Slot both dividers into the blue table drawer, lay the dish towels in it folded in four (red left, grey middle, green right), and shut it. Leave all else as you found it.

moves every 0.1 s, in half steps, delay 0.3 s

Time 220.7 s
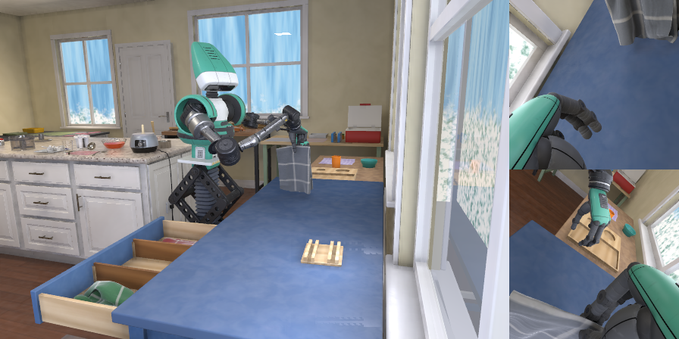C512 R547569700506599513537486592000t514531624i522546624m506547624r490543556l478542551e469562642 L559596776500600500448500585049t515485625i523421625m506421625r490459566l478461560e492547861

R470506399505522497500
R468506398505522497500
R468504398505522495500
R468504398505522495500
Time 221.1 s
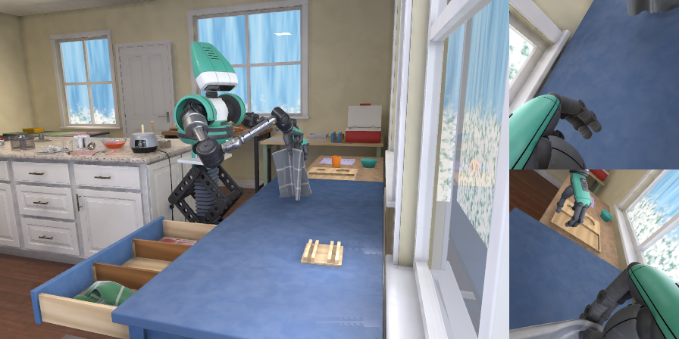C512 R540569675513598516553480582000t514531624i522546624m506547624r490543556l478542551e447561629 L559596776500600500448500585049t515485625i523421625m506421625r490459566l478461560e492547861

R468506398505522497500
R470506399503520497500e436472485
R469504401503520497500
R470504399505522497500
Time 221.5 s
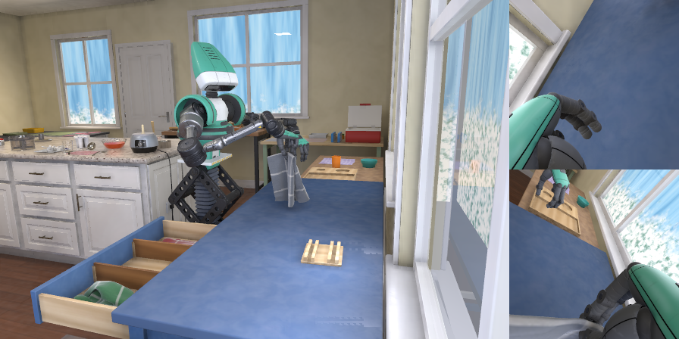C512 R533570653519597518565474572000t514531624i522546624m506547624r490543556l478542551e430558625 L559596776500600500448500585049t515485625i523421625m506421625r490459566l478461560e492547861

R468504398505522497500
R465504400505522497500
R458504404505522497500
R446504412502524498500
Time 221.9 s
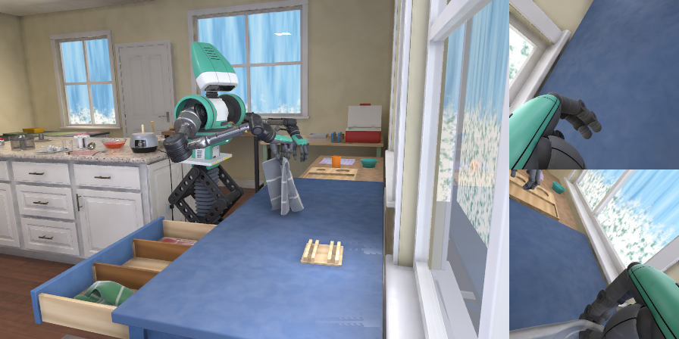C512 R527571631525595518574469559000t514531624i522546624m506547624r490543556l478542551e419553623 L559596776500600500448500585049t515485625i523421625m506421625r490459566l478461560e492547861

R433504425501526504500
R419502443500528510500
R408500452499528514500
R403500457497528514500
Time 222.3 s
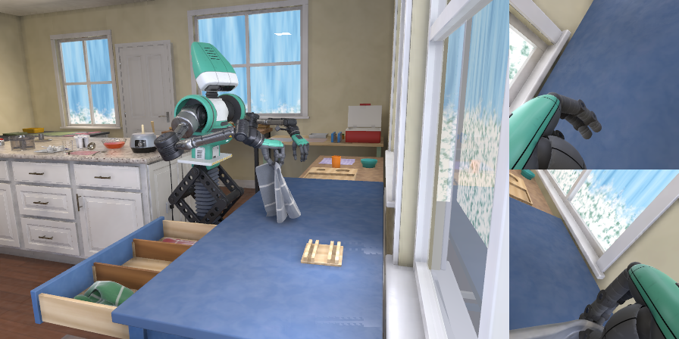C512 R519572613530594517582466547000t514531624i522546624m506547624r490543556l478542551e413553624 L559596776500600500448500585049t515485625i523421625m506421625r490459566l478461560e492547861

R403502459497526514500
R402502461499526514500
R402502461499528514500e460514532
R403502459499528514500
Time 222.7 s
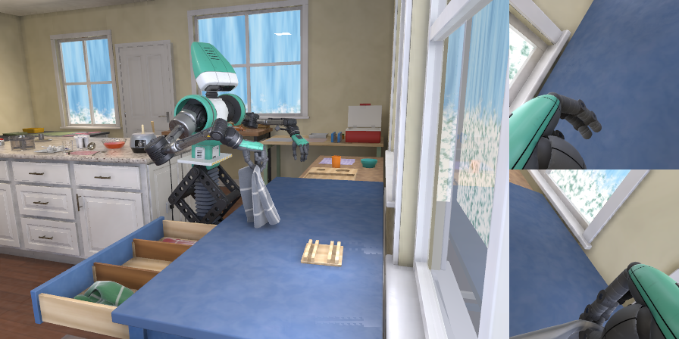C512 R501573601526596511592472529000t514531624i522546624m506547624r490543556l478542551e402559631 L559596776500600500448500585049t515485625i523421625m506421625r490459566l478461560e492547861

R403500459499526514500
R405500460501526515500
R405502460501528515500
R405502460499528514500
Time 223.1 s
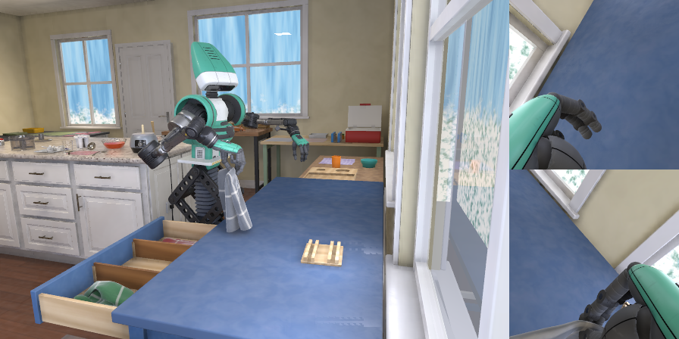C512 R477573591518598505598482507000t514531624i522546624m506547624r490543556l478542551e391564639 L559596776500600500448500585049t515485625i523421625m506421625r490459566l478461560e492547861

R403502459499528514500e473494519
R403502459499528514500
R402504463499526514500
R401504467499522512500
